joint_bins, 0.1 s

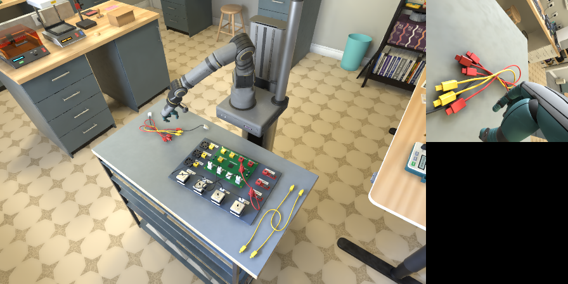R joints -41 28 -69 117 11 33 3, 408 -188 905, -36 -7 -93, 75 -62 -24, 19, tips 13 17 104, 13 62 106, 5 36 62. Torso joints 508. Base. Camera 1007 602 1758, -51 -45 -73, -62 78 -5

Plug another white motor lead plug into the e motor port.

128 127 128 129 128 127 126 63 128 128 128 128 128 128 128 128 128 128 128 128 128
